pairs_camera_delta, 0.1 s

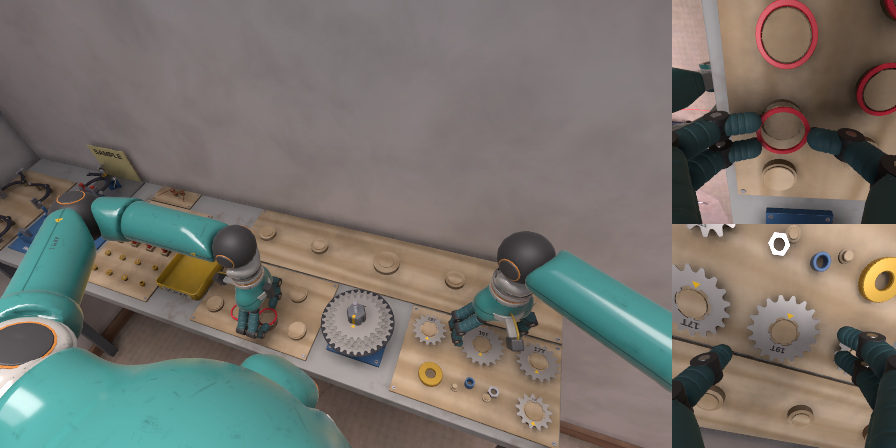R 274 197 713, 7 65 76, -100 5 5, 90, tips 0 -54 145, 12 53 147, -12 53 147. L -143 195 827, 10 67 73, 36 -71 60, 34, tips 0 27 130, 12 -25 131, -12 -25 131. Base. Camera 749, -10 -66 -74

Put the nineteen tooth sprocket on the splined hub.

R: position x=+0 y=+0 z=+0 grip=+1 thumb thumb_x=+0 thumb_y=+0 thumb_z=+0 index index_x=+0 index_y=+0 index_z=+0 middle middle_x=+0 middle_y=+0 middle_z=+0 | L: position x=+12 y=-18 z=-24 grip=-15 thumb thumb_x=+0 thumb_y=-3 thumb_z=-1 index index_x=+0 index_y=+3 index_z=-1 middle middle_x=+0 middle_y=+2 middle_z=-1 | base forward=+0 left=+0 turn_left=+0.0
